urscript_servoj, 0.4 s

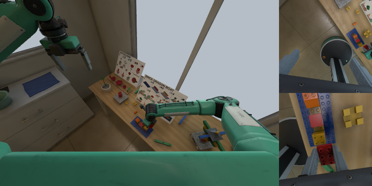R joints 59 30 -99 113 55 -80 40, 403 -73 126, -1 -1 -100, 75 -66 0, 31. L joints 94 55 -64 113 104 -115 62, 491 287 577, 0 0 -100, 0 -100 0, 110. Torso joints 791. Base. Camera 133 1 827, 64 0 -77, 0 -100 0
servoj([1.0327, 0.5234, -1.7293, 1.9719, 0.9655, -1.3946, 0.6964]) # right
rq_move(184) # right
servoj([1.6360, 0.9660, -1.1212, 1.9786, 1.8206, -2.0125, 1.0776]) # left
rq_move(0) # left
set_torso([0.791])
set_base([0.000, 0.000, 0.0000])

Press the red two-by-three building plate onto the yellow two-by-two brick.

servoj([0.9847, 0.4603, -1.7434, 1.8948, 0.9152, -1.3706, 0.7173]) # right
rq_move(207) # right
set_base([0.000, 0.000, 0.0003])
